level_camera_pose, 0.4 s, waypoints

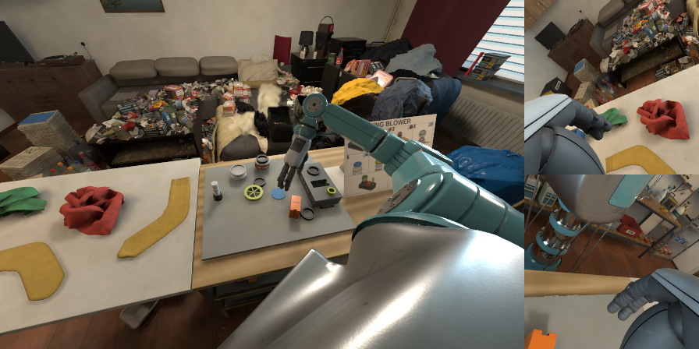R 101 411 401, 0 100 0, -61 0 -79, 77, tips 15 2 125, 21 93 126, 4 96 125. L -456 68 55, 0 100 0, 67 0 -75, 96, tips 15 12 123, 21 -106 124, 4 -106 125. Head -42 45. Camera 594, 0 70 71, 100 0 0
R525603350500600500439500421077t500500500i500500500m500500500 L386517264500600500567500425096t500500500i500500500m500500500 E500500

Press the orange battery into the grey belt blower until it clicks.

R531620347500600500480500402084t500495500i500503499m500501500
